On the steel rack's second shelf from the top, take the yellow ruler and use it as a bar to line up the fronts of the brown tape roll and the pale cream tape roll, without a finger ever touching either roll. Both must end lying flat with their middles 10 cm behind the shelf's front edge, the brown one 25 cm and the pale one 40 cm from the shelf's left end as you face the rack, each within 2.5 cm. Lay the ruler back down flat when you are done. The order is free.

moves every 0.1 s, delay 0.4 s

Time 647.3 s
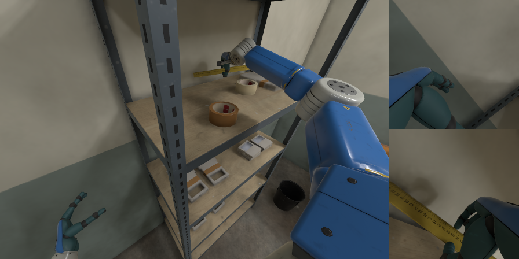C537 R539552447494588547491453588018t517524607i517568608m506546563e583539331 L408629311547488588588502453096t515512623i521394624m504394625e433628181 E477537

R501513489493499502500
R502507480496500501500
R503501469498500501500
R504498462
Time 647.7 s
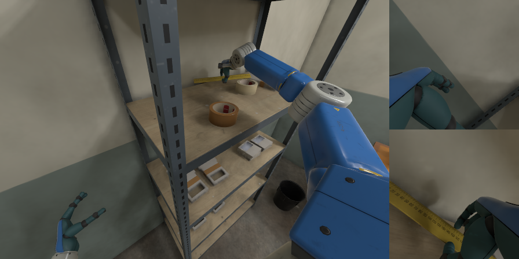C537 R540563447488595530492469595018t517524607i517568608m506546563e579542334 L408629311547488588588502453096t515512623i521394624m504394625e433628181 E477537

R504497459
R503497461
R502498467e522490482
R501498477
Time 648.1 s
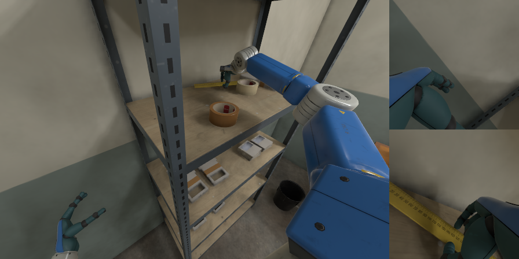C537 R541566437487596525492474596018t517524607i517568608m506546563e590542328 L408629311547488588588502453096t515512623i521394624m504394625e434628180 E477537

R500498487
hold
hold
hold
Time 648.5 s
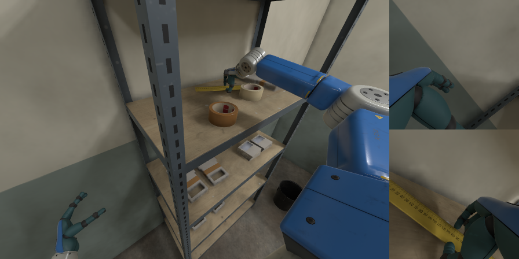C537 R542566424487596525492474596018t517524607i517568608m506546563e600539320 L408629311547488588588502453096t515512623i521394624m504394625e433628181 E477537

R499498498
hold
R500498500500502499500
R502498504500505497500
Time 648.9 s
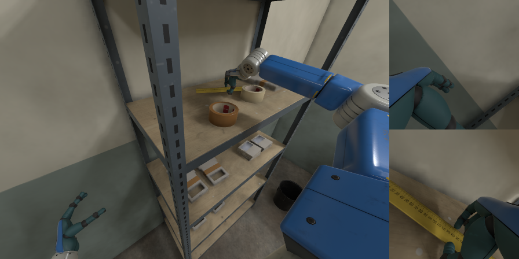C537 R542566422487596525492474596018t517524607i517568608m506546563e600538319 L408629311547488588588502453096t515512623i521394624m504394625e433628181 E477537

R504498508500509495500
R505498512500513493500
R507498514500516493500
R509497514500517495500
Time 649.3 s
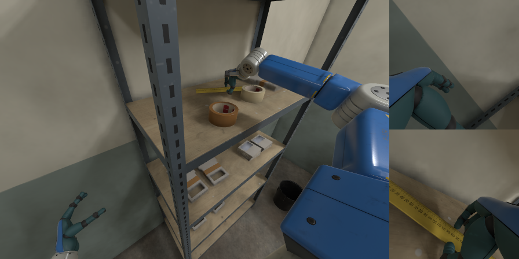C537 R543566423489596525494474596018t517524607i517568608m506546563e599539321 L408629311547488588588502453096t515512623i521394624m504394625e433628181 E477537

R512498513501518498500
R513498511501518500500
R514498509501518502500
R514497507502516505500
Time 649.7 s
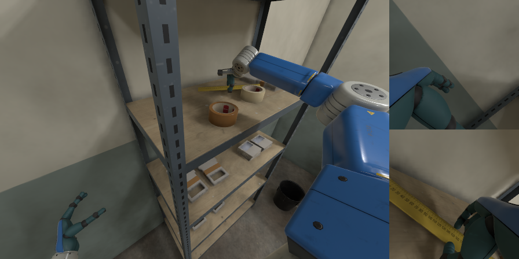C537 R547566429502597525513475596018t517524607i517568608m506546563e592539326 L408629311547488588588502453096t515512623i521394624m504394625e433628181 E477537

R512499504503513506500
R508499499503510505500
R501498491502506503500
R492497480501503501500
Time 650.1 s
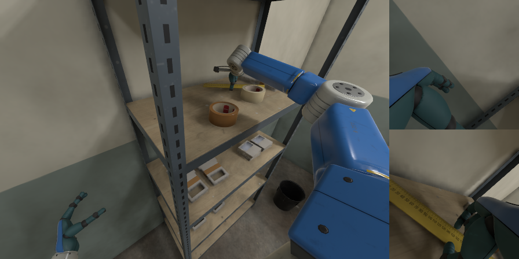C537 R553566434506597525537474589018t517524607i517568608m506546563e587540329 L408629311547488588588502453096t515512623i521394624m504394625e433628181 E477537

R484498470
R480498464
R478497462e510493492
R479497462
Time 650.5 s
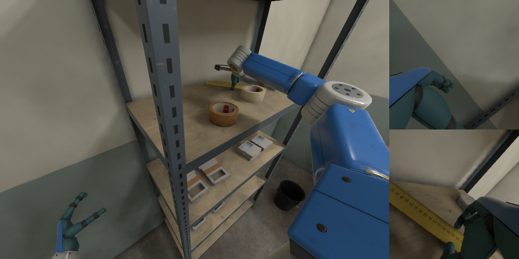C537 R553566431503596528547474584018t517524607i517568608m506546563e588540328 L408629311547488588588502453096t515512623i521394624m504394625e433628180 E477537

R481498466
R485498474
R490498482
hold
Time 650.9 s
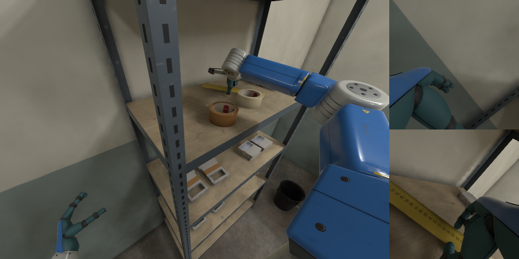C537 R545566417504596528548473584018t517524607i517568608m506546563e593538325 L408629311547488588588502453096t515512623i521394624m504394625e433628181 E477537

hold
hold
hold
R499498498
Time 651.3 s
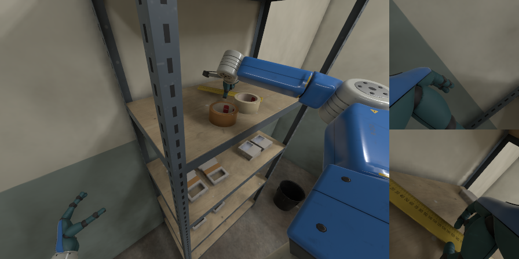C537 R541566409504596528548474584018t517524607i517568608m506546563e594537324 L408629311547488588588502453096t515512623i521394624m504394625e433628181 E477537

R498498498
hold
hold
hold
R501498501499500497500
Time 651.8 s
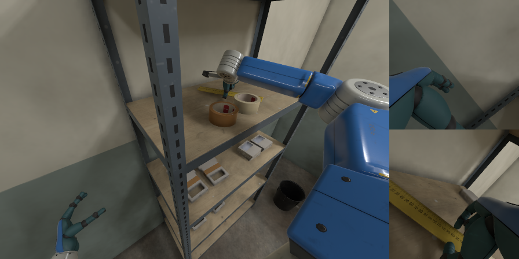C537 R541566409503596528548474584018t517524607i517568608m506546563e594537324 L408629311547488588588502453096t515512623i521394624m504394625e433628181 E477537

R503498505496500495500
R504498509493500496500
R505499511490500498500
R506500512488500502500
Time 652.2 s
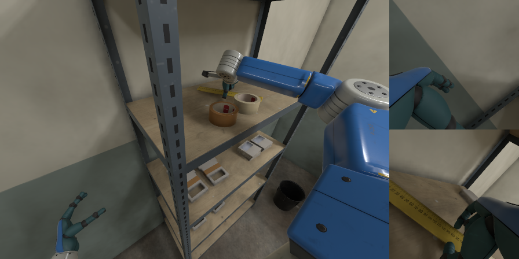C537 R540566409504596528547474584018t517524607i517568608m506546563e593537325 L408629311547488588588502453096t515512623i521394624m504394625e433628181 E477537

R505501512488499505500
R505501510489500506500
R505502507492500505500
R503506503495500503500
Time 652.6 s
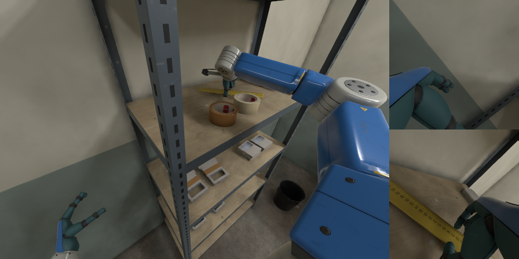C537 R543566413508598516546482587018t517524607i517568608m506546563e588537328 L408629311547488588588502453096t515512623i521394624m504394625e433628181 E477537

R501510500t501508497i502491496
R500507498t500503499i500497499
R500502498500500500500t500499500i500501500
Rt499496501i499503500
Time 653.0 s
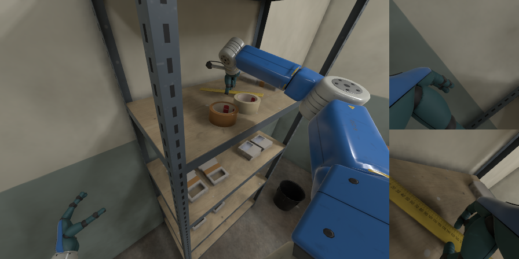C537 R544568417500600502547499588018t517524607i517568608m506546563e585538330 L408629311547488588588502453096t515512623i521394624m504394625e433628181 E477537

Rt499494502i499506500
Rt498493500i499509500m500499505
Rt497495499m500498507
Rt498496499m500498507
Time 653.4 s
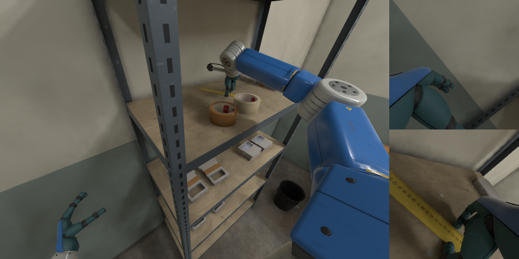C537 R545571417500600500547500588019t517523607i517568608m506546563e585539330 L408629311547488588588502453096t515512623i521394624m504394625e433628181 E477537

Rt501499499i500501499m500500506
Rm500500504
Rm500500503
Rm500500502
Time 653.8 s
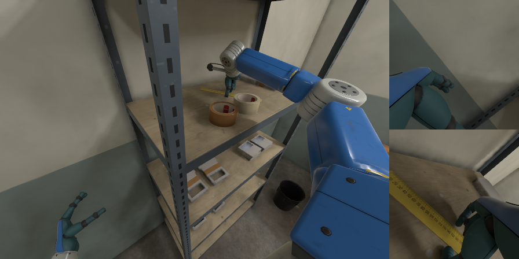C537 R545571417500600500547500588029t515516607i516577608m506544568e585539330 L408629311547488588588502453096t515512623i521394624m504394625e433628181 E477537

hold
hold
R500487498
R500474498
